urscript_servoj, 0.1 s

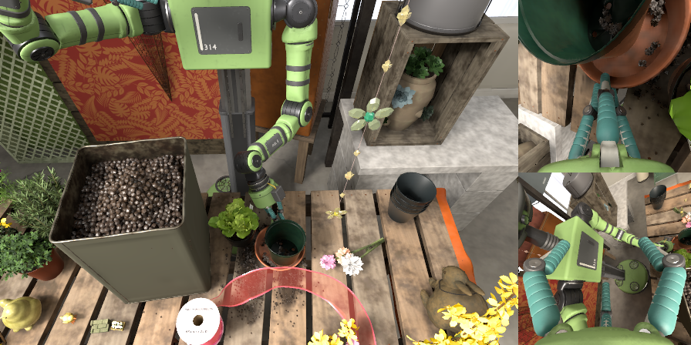R joints 97 46 -43 94 -30 94 -29, 329 -103 643, -35 80 -48, 93 37 -5, 102. L joints 15 5 -36 89 -22 -92 61, 495 155 30, 41 40 -82, 52 -84 -16, 11. Torso joints 890. Camera 970 96 867, -63 0 -78, 1 100 -2
servoj([1.6876, 0.7967, -0.7542, 1.6475, -0.5267, 1.6377, -0.5000]) # right
rq_move(0) # right
servoj([0.2671, 0.0841, -0.6234, 1.5549, -0.3777, -1.6052, 1.0694]) # left
rq_move(226) # left
set_torso([0.890])

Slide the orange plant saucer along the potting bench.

rq_move(201) # left
